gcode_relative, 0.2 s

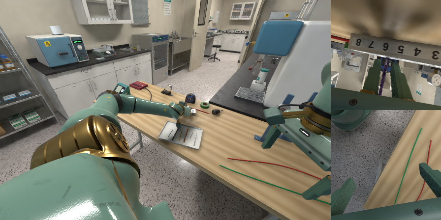R 447 97 228, 0 0 -100, 43 90 0, 110. L 551 610 46, 74 50 -44, -56 83 0, 18. Camera 123 78 503, 38 72 -57, 88 -47 0

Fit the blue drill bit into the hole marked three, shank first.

T2 G91 G1 X-6.9 Y-4.9 Z4.1
